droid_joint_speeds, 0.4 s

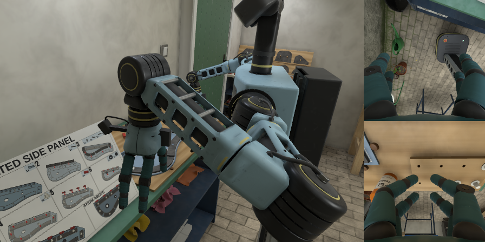R joints 42 98 -64 93 -82 83 -81, 295 -549 909, -25 7 -96, -26 -96 0, 19, tips 18 -18 131, 19 18 131, -19 18 131, -19 -18 131. L joints 104 107 -74 130 -73 115 -64, 272 409 1124, 0 0 -100, 0 -100 0, 112, tips 19 66 131, 19 -66 131, -19 -66 131, -19 66 131. Torso joints 725. Base. Camera 118 825 1444, 19 -90 -38, -97 -22 5

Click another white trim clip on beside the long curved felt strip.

[0.02, 0.33, -0.43, -0.15, 0.22, -0.30, -0.55, 0.83, 0.000, 0.000, 0.000, 0.000, 0.000, 0.000, 0.000, 0.000, 0.000, 0.000, 0.000, 0.000, 0.00, -0.01, 0.01, -0.01, 0.01, 0.01, 0.00, 0.00, 0.000, 0.000, 0.000, 0.000, 0.000, 0.000, 0.000, 0.000, 0.000, 0.000, 0.000, 0.000, -0.004, 0.000, 0.000, 0.000]
